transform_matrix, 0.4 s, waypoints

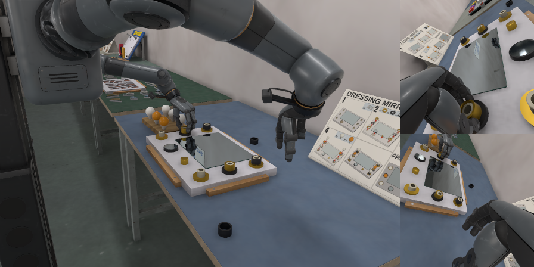R 498 -362 212, 0 0 -100, 51 86 0, 51, tips 17 13 124, 27 81 125, 6 80 125, -13 40 66. L 501 255 58, 7 -11 -99, -45 88 -13, 27, tips 17 -22 123, 25 -66 125, 6 -66 124, -14 -43 57. Base. Camera 19 -869 507, 41 84 -36, 90 -44 1
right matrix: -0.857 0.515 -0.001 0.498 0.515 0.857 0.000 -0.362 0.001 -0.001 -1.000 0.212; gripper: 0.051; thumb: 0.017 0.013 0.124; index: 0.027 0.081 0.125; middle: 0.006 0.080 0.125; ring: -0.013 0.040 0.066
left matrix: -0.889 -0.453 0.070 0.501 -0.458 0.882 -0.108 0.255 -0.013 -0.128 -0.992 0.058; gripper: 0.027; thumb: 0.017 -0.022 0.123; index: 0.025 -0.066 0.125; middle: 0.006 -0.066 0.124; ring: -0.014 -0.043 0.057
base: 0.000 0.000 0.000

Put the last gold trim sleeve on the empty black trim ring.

right matrix: -0.968 0.250 -0.004 0.466 0.250 0.968 0.002 -0.357 0.004 0.001 -1.000 0.189; gripper: 0.057; thumb: 0.017 0.010 0.124; index: 0.027 0.084 0.125; middle: 0.006 0.083 0.124
left matrix: -0.889 -0.453 0.070 0.500 -0.458 0.882 -0.110 0.256 -0.011 -0.130 -0.991 0.057; gripper: 0.030; thumb: 0.017 -0.021 0.123; index: 0.025 -0.068 0.125; middle: 0.006 -0.068 0.125; ring: -0.013 -0.043 0.057
